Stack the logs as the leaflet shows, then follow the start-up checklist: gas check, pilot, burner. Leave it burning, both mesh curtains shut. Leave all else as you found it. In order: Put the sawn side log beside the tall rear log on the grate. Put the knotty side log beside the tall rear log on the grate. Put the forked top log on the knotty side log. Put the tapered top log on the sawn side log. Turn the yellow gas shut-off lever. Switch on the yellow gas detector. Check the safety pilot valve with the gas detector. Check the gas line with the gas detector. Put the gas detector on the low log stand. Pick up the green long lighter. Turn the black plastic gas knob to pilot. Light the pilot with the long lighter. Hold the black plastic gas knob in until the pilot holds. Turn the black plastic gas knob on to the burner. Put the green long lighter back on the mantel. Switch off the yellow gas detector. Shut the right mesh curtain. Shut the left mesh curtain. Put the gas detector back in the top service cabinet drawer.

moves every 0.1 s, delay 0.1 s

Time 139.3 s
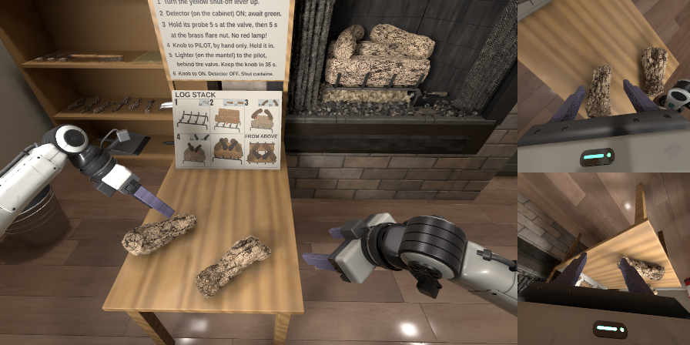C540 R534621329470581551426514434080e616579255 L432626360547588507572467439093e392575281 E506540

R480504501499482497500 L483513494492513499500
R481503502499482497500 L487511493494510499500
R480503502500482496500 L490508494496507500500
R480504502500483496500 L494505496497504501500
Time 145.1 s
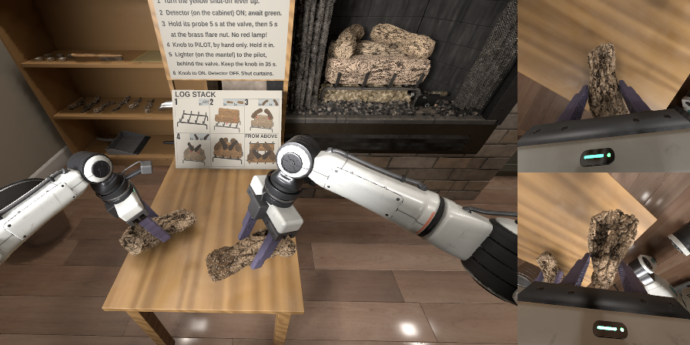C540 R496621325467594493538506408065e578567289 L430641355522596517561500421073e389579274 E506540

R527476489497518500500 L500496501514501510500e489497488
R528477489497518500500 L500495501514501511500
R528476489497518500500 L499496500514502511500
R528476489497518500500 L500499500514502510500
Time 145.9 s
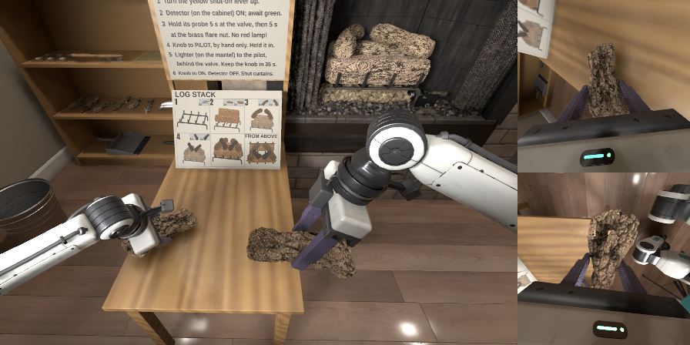C540 R520602315466594504484498401065e604562279 L430642356495583555550550429073e383581264 E506540

R528477489497518500500 L501504500503501503500
R528476489497518500500
R528476488497517499500
R527477489497517499500
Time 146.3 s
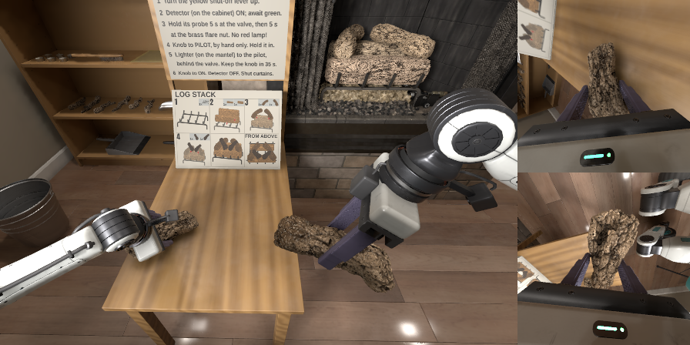C540 R532592310468594509457494410065e614557272 L430644356492581558548554431073e384583262 E506540

R524480491497515500500 L499497500501500501500
R518484493498511500500
R511490495499507500500 L500498499
R505494498
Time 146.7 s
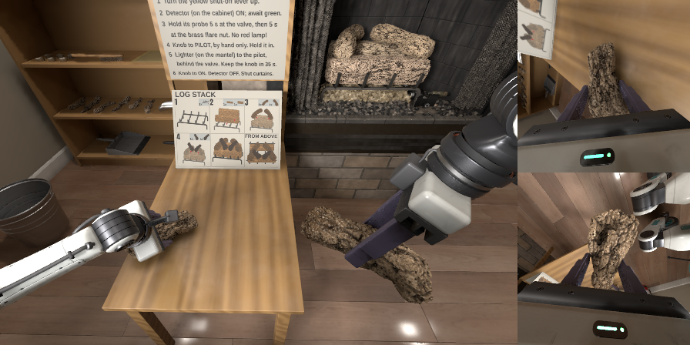C540 R542585307471595512440492421065e621552265 L430643356492580559547555431073e384583262 E506540

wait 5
R500498499
hold
hold
hold
L500499500500500500516
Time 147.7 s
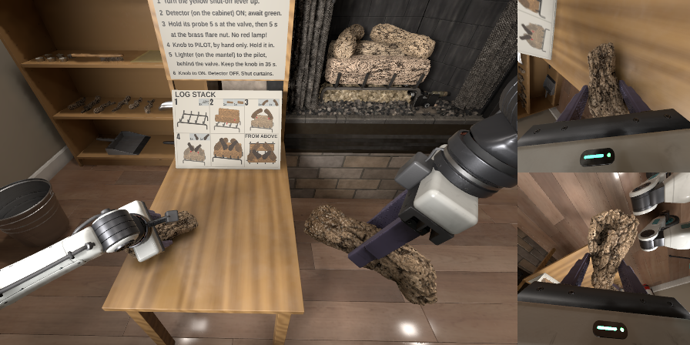C540 R542585306471595512439492421065e621552264 L430644356492581559547555431073e384583262 E506540

hold
hold
R500498499
hold
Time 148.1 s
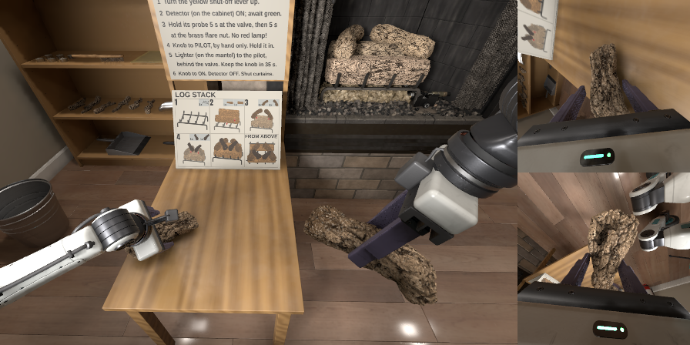C540 R542585306471595513439492421065e621552265 L430643357492580559547555431089e384583262 E506540

hold
L500496495
L501486489
L503478485499499499500
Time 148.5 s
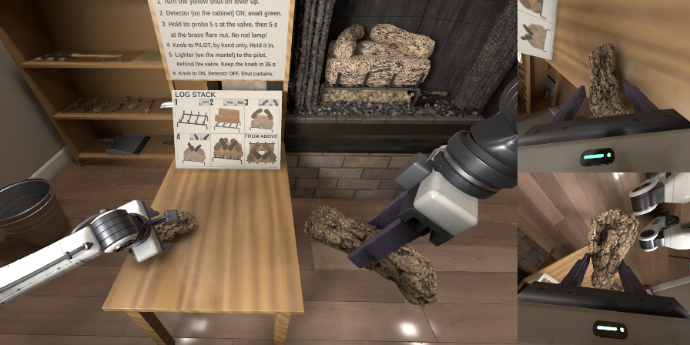C540 R542585306471595513439492421065e621552264 L430642355492581559547555431089e383583262 E506540

L504475483498499496500
L505477486495500492500
L505483493492500488500
L503486498490499485500
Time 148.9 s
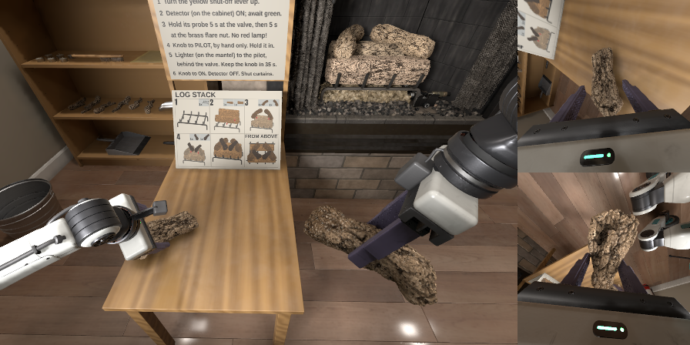C540 R542585306471595513439492421065e621552265 L432632349498584554552547429089e379578260 E506540

L498487500490500484500
L495488500490500484500
L492490501490500483500
L491492501490501483500
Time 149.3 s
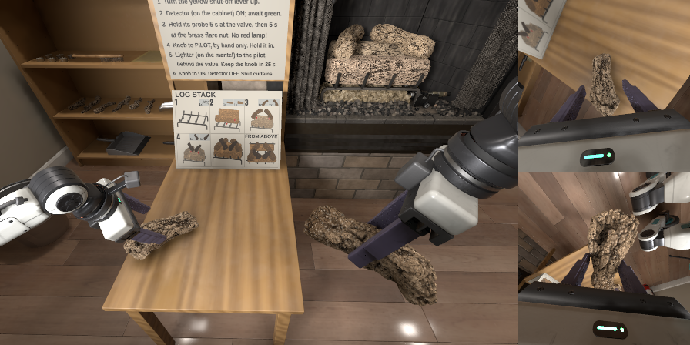C540 R542585306471595513439492421065e621552264 L431626349519589541561522424089e375571260 E506540

L490494501490501484500
L490498501489500484500
L490502501489500484500
L491507500489499485500
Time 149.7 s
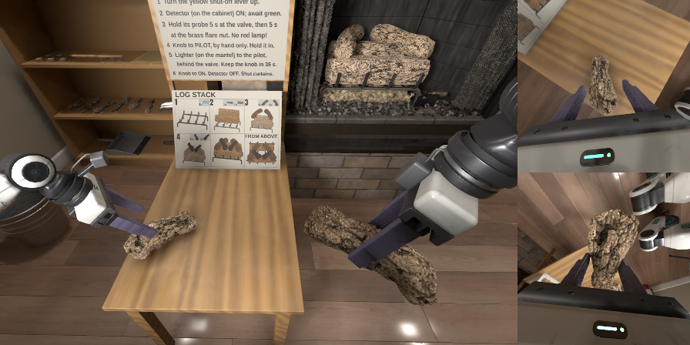C540 R542585306471595513439492421065e621552264 L426625349542587526562494422089e374569260 E506540

L493512501489499486500
L495514501491499488500
L497513500493499491500
L498508500495499494500
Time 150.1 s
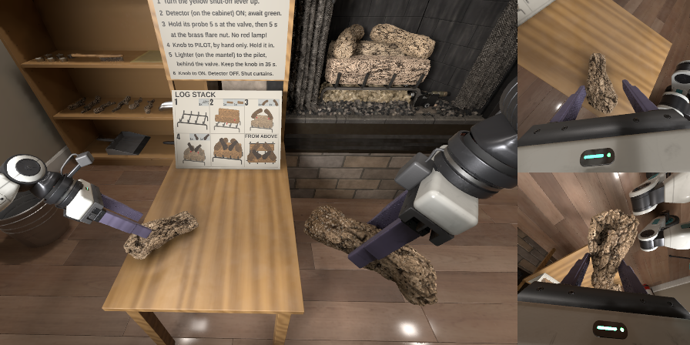C540 R542585306471595513439492421065e621552264 L423630350559580514559470426089e378573264 E506540

L499504500
hold
hold
hold
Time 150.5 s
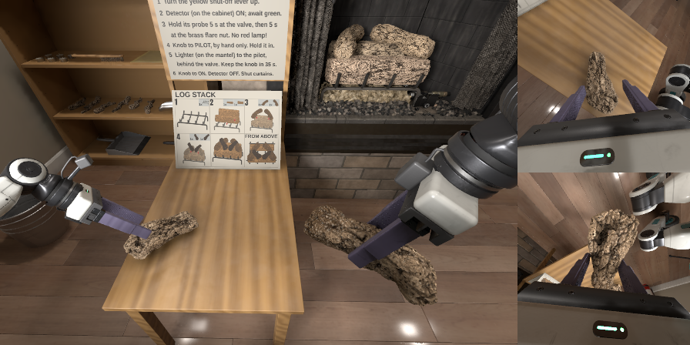C540 R542585306471595513439492421065e621552264 L423631350562578512559465427089e380575266 E506540

hold
L504509508497499499500
L509518515494499497500
L515522512495500498500
L517522505498500500500
